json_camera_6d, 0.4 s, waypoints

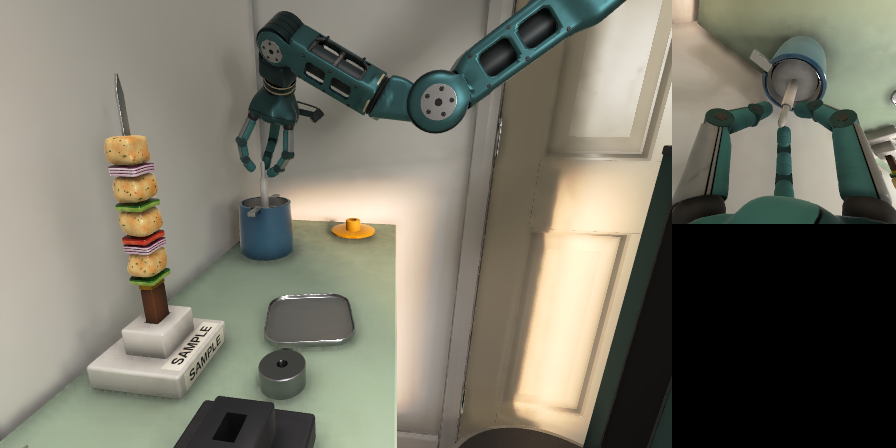R -148 -118 727, -28 88 38, -3 39 -92, 30, tips 0 -25 153, 20 11 153, -20 12 153. Camera 294, 0 -95 -30
{"arm": {"position": [-0.148, -0.118, 0.727], "rotation": [0.961, 0.263, 0.083, -0.026, 0.386, -0.922], "gripper": 0.030, "thumb": [0.000, -0.025, 0.153], "index": [0.020, 0.011, 0.153], "middle": [-0.020, 0.012, 0.153]}}

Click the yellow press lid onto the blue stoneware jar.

{"arm": {"position": [-0.099, -0.171, 0.731], "rotation": [0.960, 0.274, 0.057, -0.059, 0.398, -0.916], "gripper": 0.062, "thumb": [0.000, -0.039, 0.153], "index": [0.034, 0.019, 0.153], "middle": [-0.034, 0.020, 0.153]}}
